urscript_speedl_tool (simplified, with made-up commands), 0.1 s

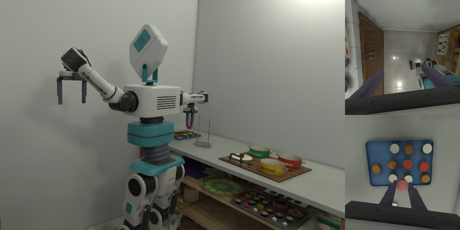R 175 419 2190, 0 100 0, 83 0 56, 38. L -546 165 1376, 0 100 0, 61 0 79, 128. Base. Camera 527, 1 15 99, 100 -6 0

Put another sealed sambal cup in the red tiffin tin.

right: speedl(in_tool([-0.096, 0.150, -0.022, 0.00, 0.00, 0.00]), a=5)
right: rq_move(183)
left: speedl(in_tool([0.000, 0.000, 0.000, 0.00, 0.00, 0.00]), a=5)
left: rq_move(0)
set_base([0.000, 0.000, 0.00])
